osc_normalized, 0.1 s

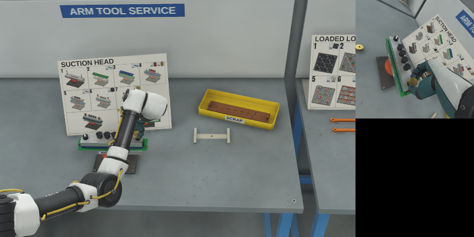R 566 -434 153, -1 1 -100, 73 68 0, 19, tips 16 31 123, 24 64 124, 6 65 125, -10 40 61, -21 40 55. Base. Camera -595 -686 1379, 71 6 -70, 4 -100 -5

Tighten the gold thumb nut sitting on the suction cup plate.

[-0.003, 0.001, -0.002, -0.004, 0.008, -0.274, 0.92, 0.000, 0.000, 0.000, 0.000, 0.000, 0.000, 0.000, 0.000, 0.000, 0.000, 0.000, 0.000, 0.000, 0.000, 0.000, 0.000, 0.000, 0.000]
